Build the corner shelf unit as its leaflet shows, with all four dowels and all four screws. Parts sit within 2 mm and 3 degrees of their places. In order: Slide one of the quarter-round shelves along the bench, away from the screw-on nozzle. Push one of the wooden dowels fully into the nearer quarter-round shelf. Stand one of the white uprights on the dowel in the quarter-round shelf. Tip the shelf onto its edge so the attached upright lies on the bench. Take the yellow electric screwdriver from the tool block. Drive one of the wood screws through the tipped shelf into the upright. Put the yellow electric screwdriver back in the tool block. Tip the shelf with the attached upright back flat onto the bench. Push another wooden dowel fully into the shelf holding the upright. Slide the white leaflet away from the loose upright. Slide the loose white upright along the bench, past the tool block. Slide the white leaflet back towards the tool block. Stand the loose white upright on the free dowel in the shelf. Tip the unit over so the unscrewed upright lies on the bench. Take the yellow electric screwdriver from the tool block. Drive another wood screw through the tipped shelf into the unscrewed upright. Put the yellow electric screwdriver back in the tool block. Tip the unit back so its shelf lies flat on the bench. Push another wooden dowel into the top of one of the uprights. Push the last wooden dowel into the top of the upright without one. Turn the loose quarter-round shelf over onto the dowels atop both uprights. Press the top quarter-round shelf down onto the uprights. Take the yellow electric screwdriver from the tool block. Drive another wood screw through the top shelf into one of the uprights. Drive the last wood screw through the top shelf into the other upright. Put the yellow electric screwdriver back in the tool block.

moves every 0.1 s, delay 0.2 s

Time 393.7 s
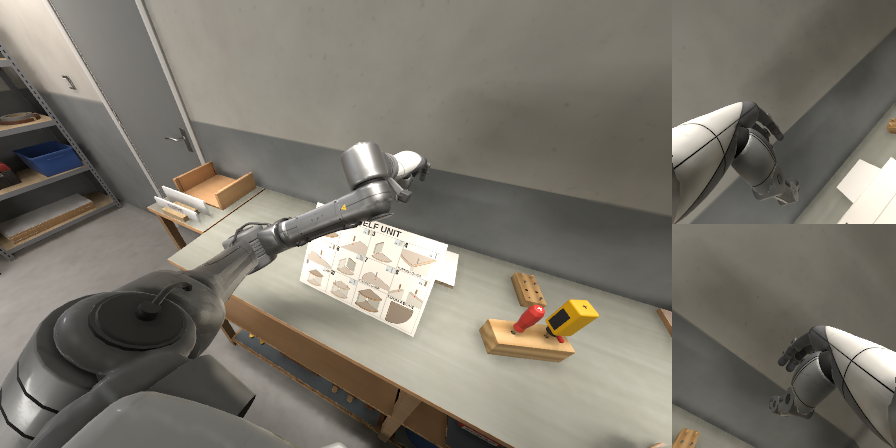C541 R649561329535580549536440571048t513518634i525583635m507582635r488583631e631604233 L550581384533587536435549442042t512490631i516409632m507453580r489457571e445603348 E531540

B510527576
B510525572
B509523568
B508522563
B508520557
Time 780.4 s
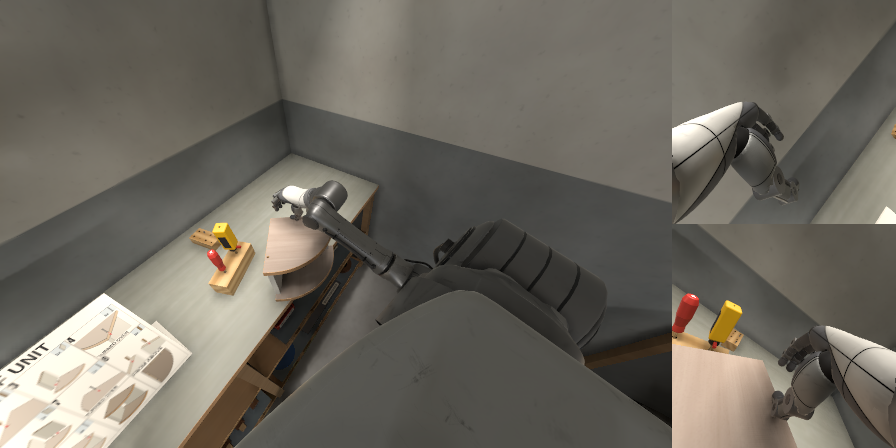C549 R455645391467592522421460547043t515524628i525583635m506583635r489583631e554638318 L344585306462590522555541428042t512489631i516409632m507453580r489456571e374607211 E457549

R497487500t497486503
R500473499t498490502
R503461498t500499501
R506458499501502502500t501506502
R514460503501506502500t501507502
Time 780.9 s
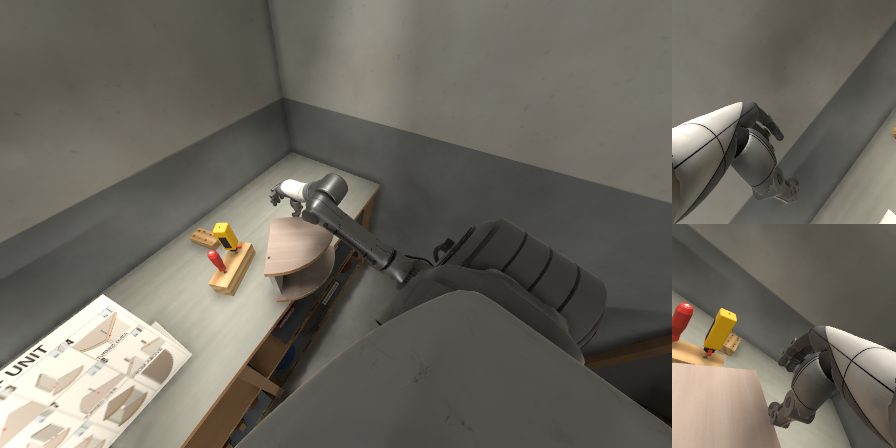C549 R456635390466592521422460547056t512511632i525583635m506583635r489583631e556636319 L345585305462590522555541427042t512489631i516409632m507453580r489456571e375607209 E457549

R522464508502510502500t501506502
R525468512503513503500
R523473512503512504500
R517480508502509503500
R511487505501506502500
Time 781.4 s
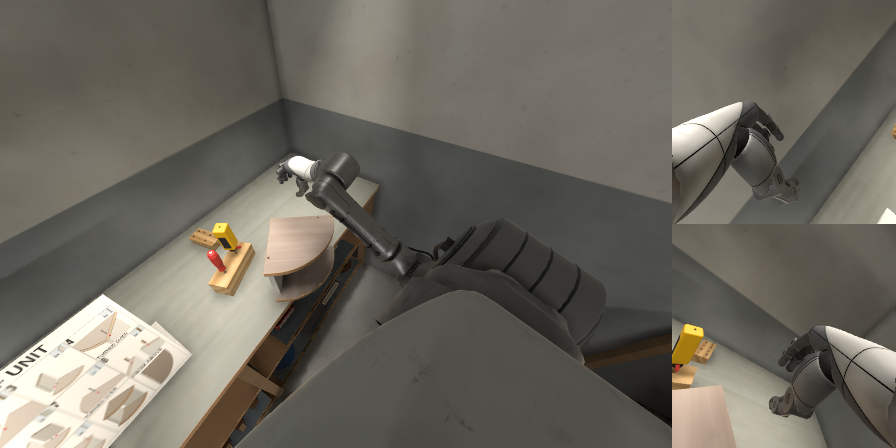C549 R464618395466589529432455557048t513518634i525583635m506583635r489583631e555635322 L345585305462590522555541427042t512489631i516409632m507453580r489456571e375607209 E457549

R506494502501503501500
hold
hold
hold
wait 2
R500500498
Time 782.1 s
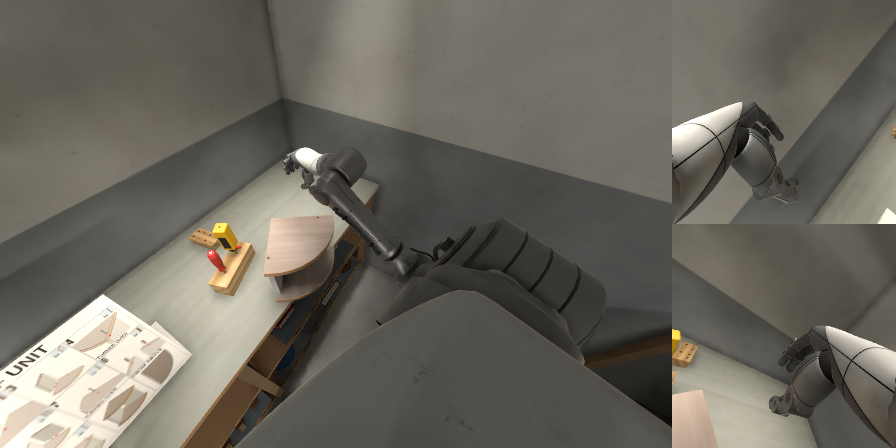C549 R468613397466588533437452561048t513519634i525583635m506583635r489583631e555635321 L345585305462590522555541427042t512489631i516409632m507453580r489456571e375607209 E457549

hold
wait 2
E512499
E539495
E572491
E597487
